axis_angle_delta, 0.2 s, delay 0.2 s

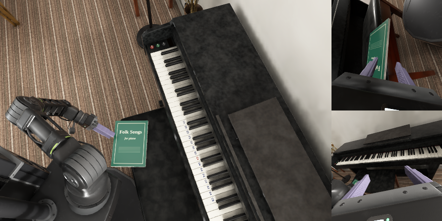R 347 -39 960, 32 80 -51, 91 -41 -8, 110. L -104 397 502, 86 10 -50, -49 -9 -87, 56. Camera 389 189 1762, -23 34 -91, 86 51 -3

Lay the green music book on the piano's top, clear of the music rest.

right position: 0.0 0.0 0.0; rotation: -0.08 0.99 -0.10 0.1
left position: 3.8 0.4 -0.9; rotation: 0.84 -0.16 -0.51 1.7
